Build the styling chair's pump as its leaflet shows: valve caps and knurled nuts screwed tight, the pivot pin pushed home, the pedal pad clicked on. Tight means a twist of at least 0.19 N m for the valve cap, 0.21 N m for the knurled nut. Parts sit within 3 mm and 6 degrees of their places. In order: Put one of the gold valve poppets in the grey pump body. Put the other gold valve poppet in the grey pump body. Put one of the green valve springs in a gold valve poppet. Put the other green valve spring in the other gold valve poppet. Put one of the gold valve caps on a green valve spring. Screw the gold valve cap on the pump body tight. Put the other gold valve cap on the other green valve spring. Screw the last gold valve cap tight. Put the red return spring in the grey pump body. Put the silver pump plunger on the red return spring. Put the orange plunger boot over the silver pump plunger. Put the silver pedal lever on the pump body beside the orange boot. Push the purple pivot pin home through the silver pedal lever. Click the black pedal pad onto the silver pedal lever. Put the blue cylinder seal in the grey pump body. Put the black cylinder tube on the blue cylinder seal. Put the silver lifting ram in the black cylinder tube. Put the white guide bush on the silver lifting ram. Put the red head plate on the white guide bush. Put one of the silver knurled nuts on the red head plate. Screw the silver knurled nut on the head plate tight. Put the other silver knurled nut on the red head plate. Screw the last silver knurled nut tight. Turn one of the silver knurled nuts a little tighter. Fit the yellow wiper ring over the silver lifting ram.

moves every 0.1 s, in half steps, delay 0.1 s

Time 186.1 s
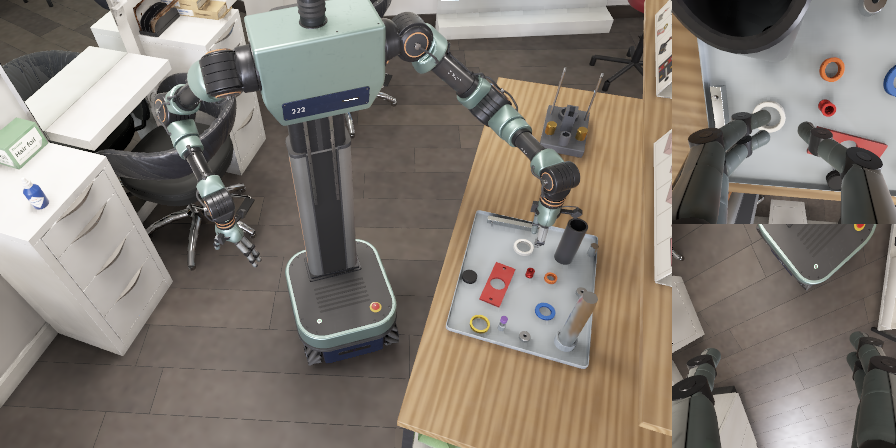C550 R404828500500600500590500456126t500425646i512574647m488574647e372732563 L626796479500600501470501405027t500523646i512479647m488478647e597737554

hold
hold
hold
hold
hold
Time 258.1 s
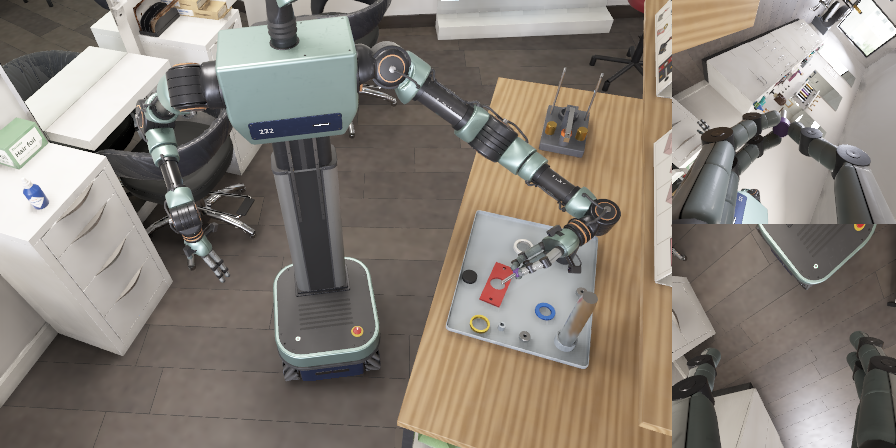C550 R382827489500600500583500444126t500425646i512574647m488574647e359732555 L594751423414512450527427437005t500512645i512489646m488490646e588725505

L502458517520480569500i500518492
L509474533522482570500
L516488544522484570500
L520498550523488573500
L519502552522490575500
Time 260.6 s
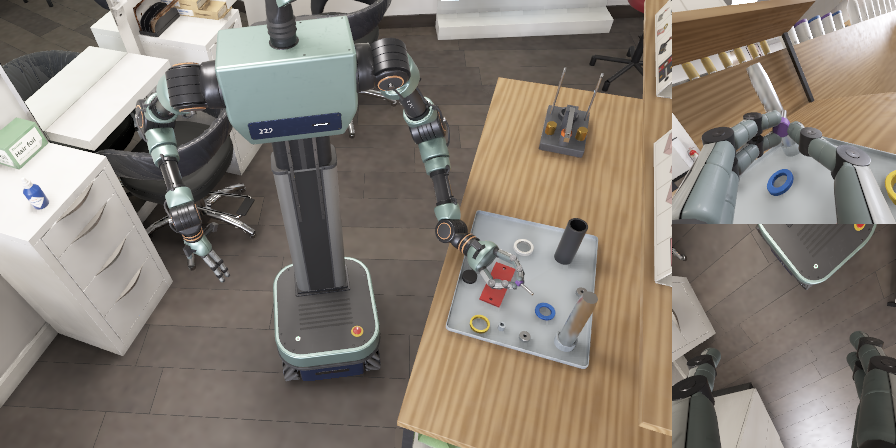C550 R382827489500600500583500444126t500425646i512574647m488574647e359732555 L601790440558493419428543445005t500512644i512489646m488490646e554751552

L500512500500498521500
hold
L500498500500500500500
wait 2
B496503504
B489508511
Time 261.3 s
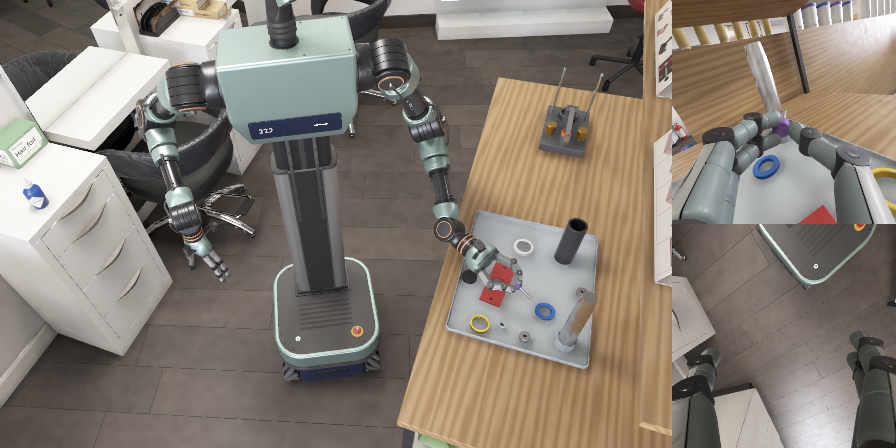C550 R382827489500600500583500444126t500425646i512574647m488574647e359732555 L601793440560500420424533443005t500512644i512489646m488490646e554751553

B480514519
B471519527
B464524534
B457528541
B452531546
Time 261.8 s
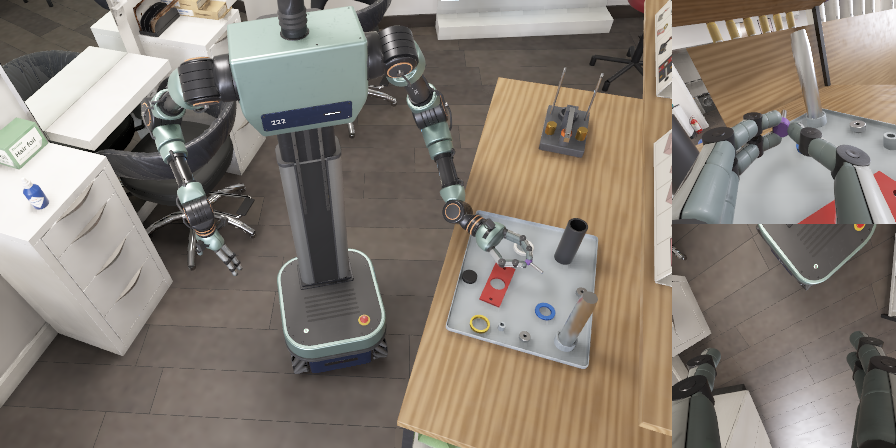C550 R393827495500600500587500451126t500425646i512574647m488574647e364732560 L615793463566500425429533438005t500512644i512489646m488490646e559751573

B448533549
B445535552
Lt500482492i500518491 B443536554
B442536555
B442536555
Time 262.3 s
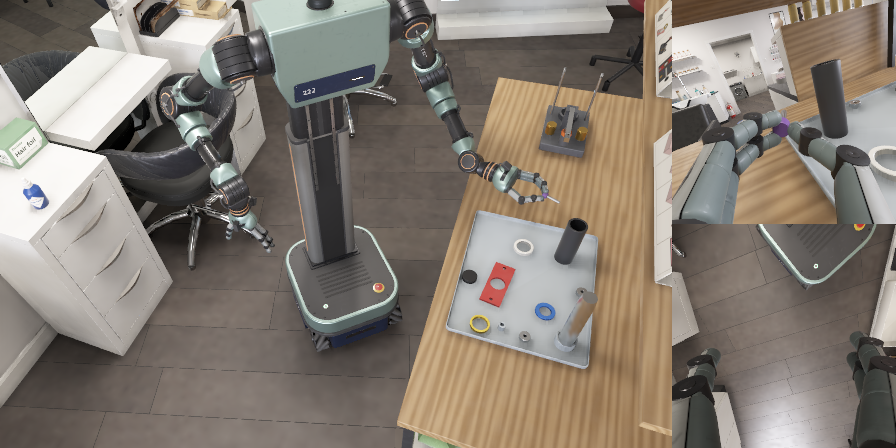C550 R416827514500600500595500468126t500425646i512574647m488574647e375732572 L640793524579500439442533425005t500512645i512489646m488490646e564751621

B443536554
B448533549
B451531546
B458527540
B465523535
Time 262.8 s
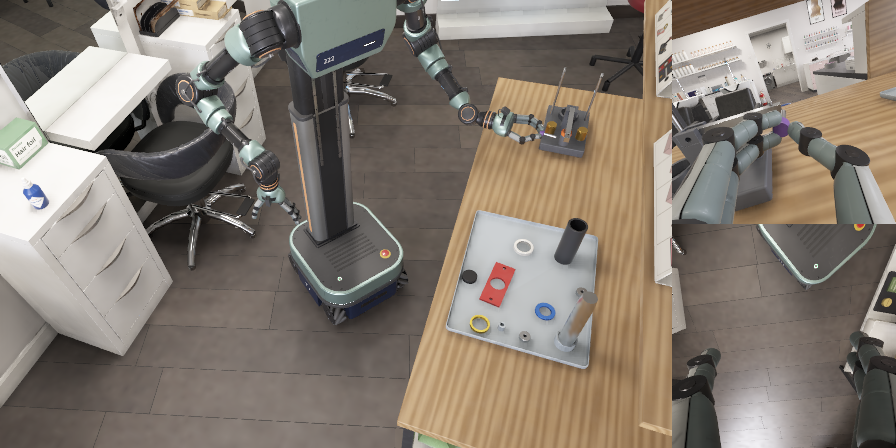C550 R435827538500600500599500487126t500425646i512574647m488574647e384732586 L653793592589500455457532416005t500512645i512490646m488490646e560751671

B471519528
B479515521
B487509513
hold
hold
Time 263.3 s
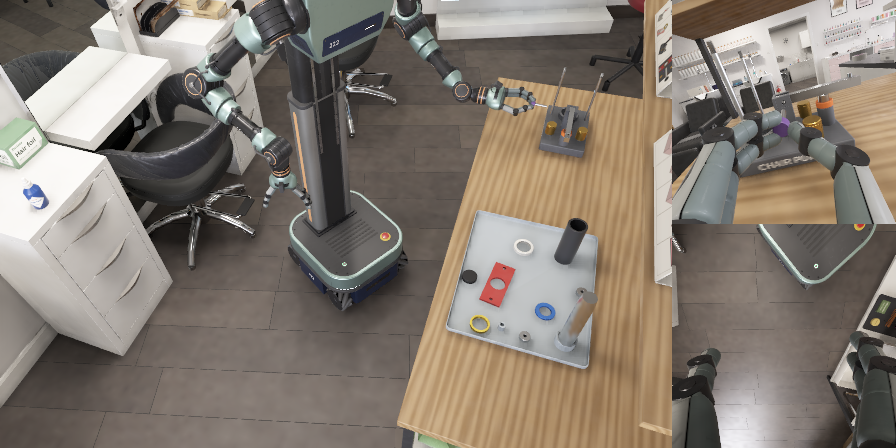C550 R442827551500600499600500497126t500425646i512574647m488574647e387732594 L654793625593500464466532412005t500512645i512490646m488490646e554751695

L500498493500500500500 B500500500
L507500492495500501500
L517502494486498504500
L528502488477498508500
L534502480473498510500
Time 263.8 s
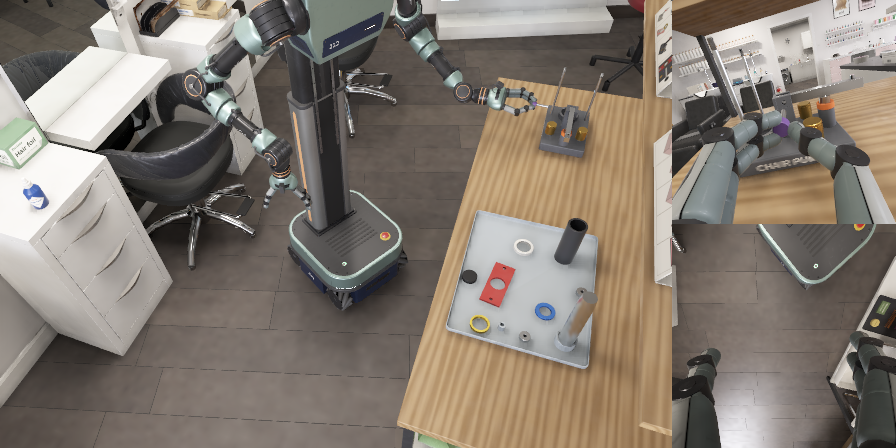C550 R442827550500600500600500497126t500425646i512574647m488574647e387732594 L656793623593499464466528410005t500512645i512490646m488490646e555752694

L539502476472496509500
L536502477473496510500
L529502482477498508500
L520502489483498506500
hold
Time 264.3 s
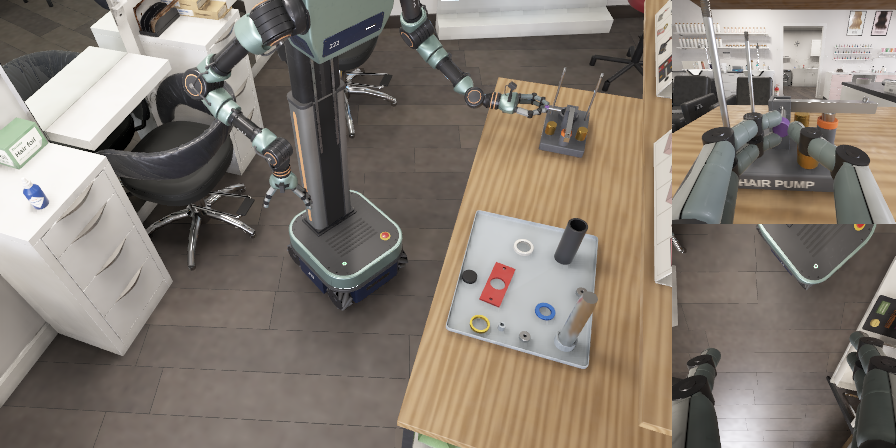C550 R443827550500600500600500497126t500425646i512574647m488574647e387732594 L665794618594499467467503406005t500512645i512490646m488490646e561754685

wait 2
L500498500
hold
L500498500
L500498500
L502498501
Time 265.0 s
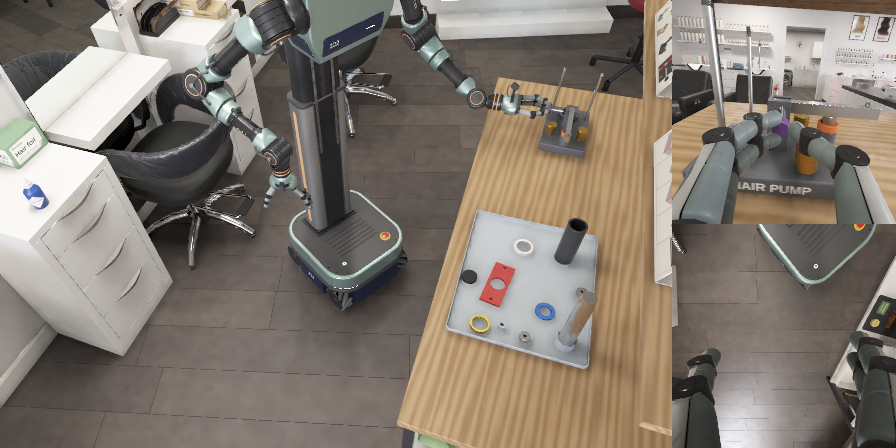C550 R442827550500600500600500497126t500425646i512574647m488574647e387732594 L666794617595499467467499405005t500512645i512490646m488490646e561755684

hold
L500500500
hold
hold
L503498502
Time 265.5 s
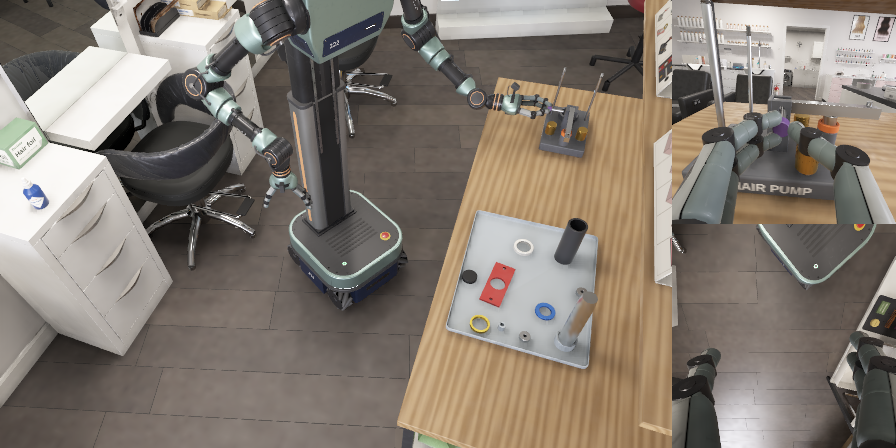C550 R442827550500600500600500497126t500425646i512574647m488574647e387732594 L667795617595499467467499405005t500512645i512490646m488490646e562755683

L508498502498500499500
hold
hold
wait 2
L499498502
L502498501
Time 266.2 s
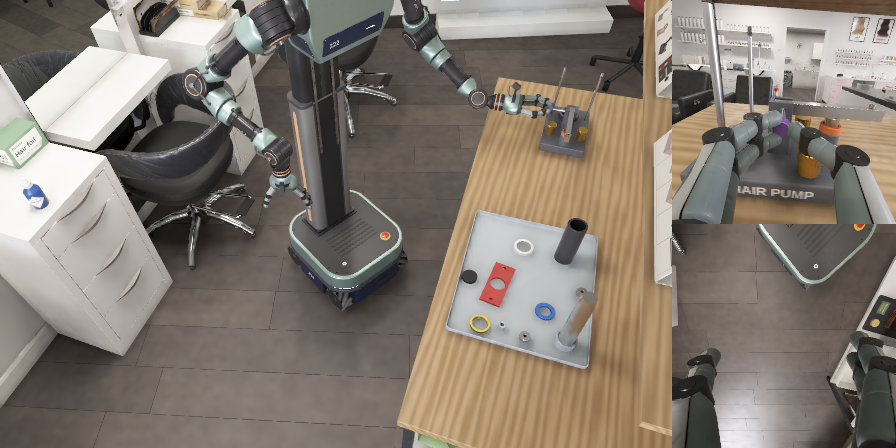C550 R442827550500600500600500497126t500425646i512574647m488574647e387732594 L668794618595498467467498405005t500512645i512490646m488490646e562755683

L504498500
L508498498
L511498497
L511498497
L509498496
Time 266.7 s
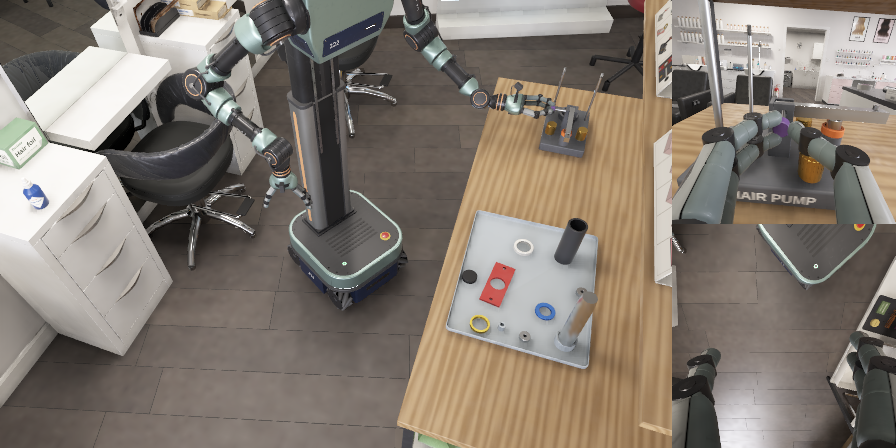C550 R442827550500600500600500497126t500425646i512574647m488574647e387732594 L670794617595498467467498405005t500512645i512490646m488490646e563755682

L509498496
L511498497
L511498497
L511498497
L509498496
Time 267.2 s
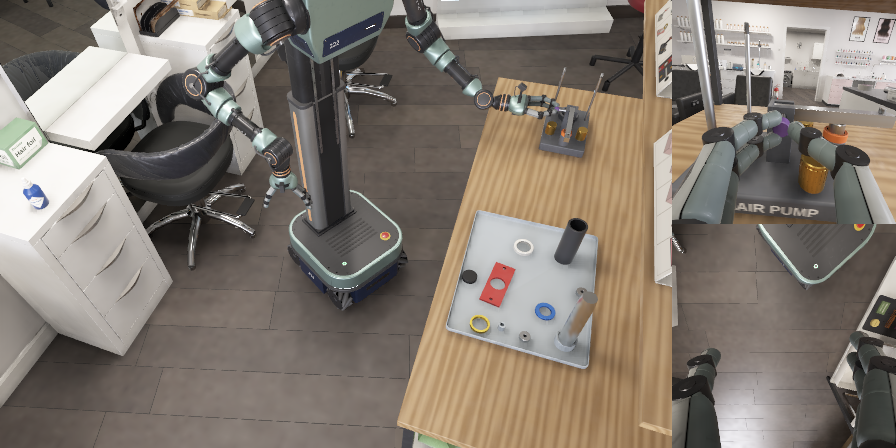C550 R442827550500600500600500497126t500425646i512574647m488574647e387732594 L673794616595498467467498405005t500512645i512490646m488490646e565755680

L509498496
L509498496
L511498497
L511498497
L509498496
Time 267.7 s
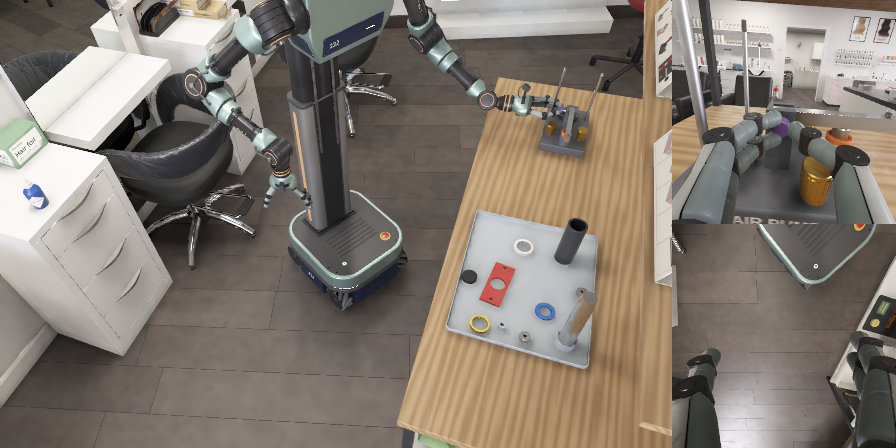C550 R442827550500600500600500497126t500425646i512574647m488574647e387732594 L676794615595498467467498405005t500512645i512490646m488490646e567755678

L509498496
L511498497
L511498497
L509498496
Lt500482491m500513495
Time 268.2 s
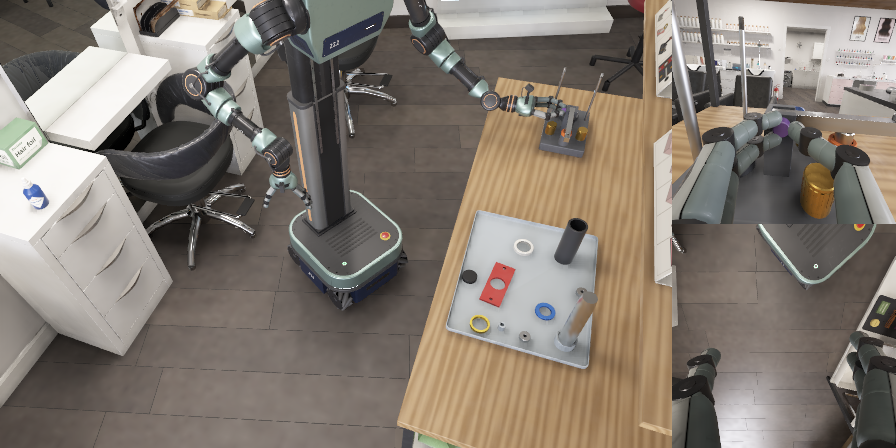C550 R442827550500600500600500497126t500425646i512574647m488574647e387732594 L678794614595498467467498405004t500512645i512490646m488491646e569755676

hold
hold
L503502499
hold
hold
L503500499
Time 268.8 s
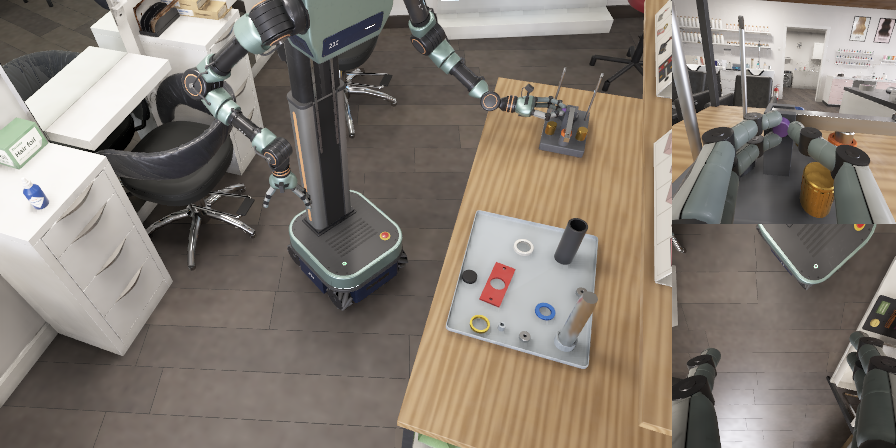C550 R442827550500600500600500497126t500425646i512574647m488574647e387732594 L678794614595498467467498405004t500512645i512490646m488490646e569755675

L500500500
hold
hold
hold
hold
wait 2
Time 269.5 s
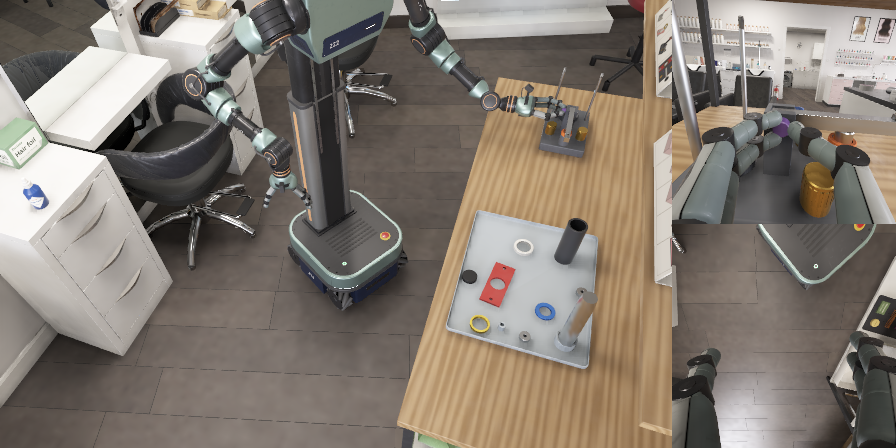C550 R442827550500600500600500497126t500425646i512574647m488574647e387732594 L678794614595498467467498405004t500512645i512490646m488490646e569755675

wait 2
L505498499t500488495i500512495m500509497
L508498498t500497499i500503499m500502499
L508498498t500501500i500499500m500499500
Lt500502500i500498500m500497500
Lt500503500i500497500m500496500
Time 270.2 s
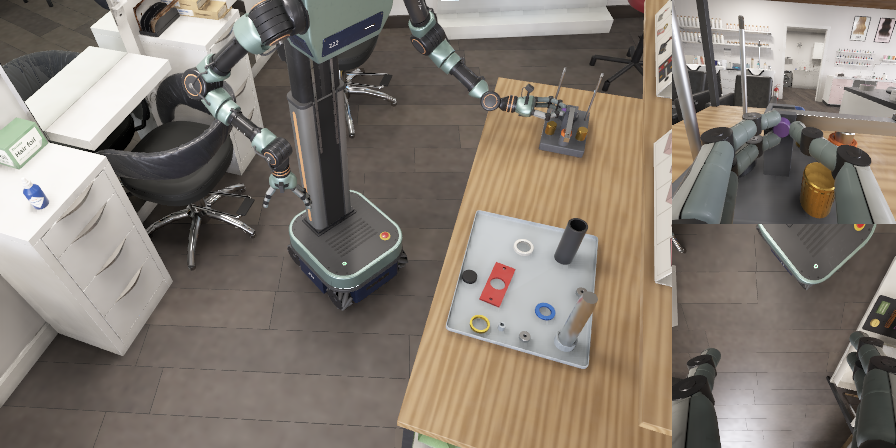C550 R442827550500600500600500497126t500425646i512574647m488574647e387732594 L678794614595498467467498405008t500514645i512488646m488489646e569755675

L503498499t500505500i500495500m500493501
L485496505t500507500i500492501m500490501
L467496513t500505500i500491501m500489501
L458494517502500497500t500502500i500496500m500495500
L461488517504502493500t500503500i500496500m500496500
